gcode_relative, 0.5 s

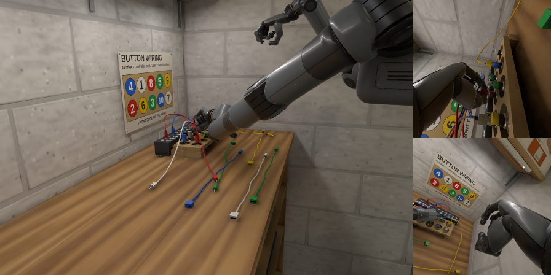R 510 -344 1269, 27 0 -96, 96 1 27, 8, tips 17 29 108, 25 64 109, 6 44 75, -13 40 67. L 734 -150 936, 80 5 -60, -37 83 -42, 1, tips 12 -35 123, 25 -60 125, 6 -45 63, -14 -43 56. Base. Camera 73 851 1226, 50 -82 -27, -86 -52 -2

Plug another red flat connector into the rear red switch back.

T1 G91 G1 X0.0 Y0.0 Z0.0 A0.0 B0.0 C0.0 S8.7
T2 G91 G1 X1.8 Y1.6 Z-7.4 A-3.2 B0.7 C0.0 S0.0
T2 M100 (thumb) -1.9 0.9 0.0
